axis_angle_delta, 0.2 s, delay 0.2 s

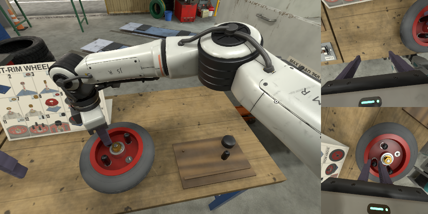R 437 128 939, 0 0 -100, -93 -36 0, 27. L 329 360 1003, 0 0 -100, 1 -100 0, 104. Base. Camera 149 -13 1364, 68 -11 -72, -16 -99 0

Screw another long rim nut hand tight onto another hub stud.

right position: 0.0 0.0 0.0; rotation: 0.00 0.00 1.00 50.8
left position: 0.0 0.0 0.0
base: 0.0 0.0 0.0
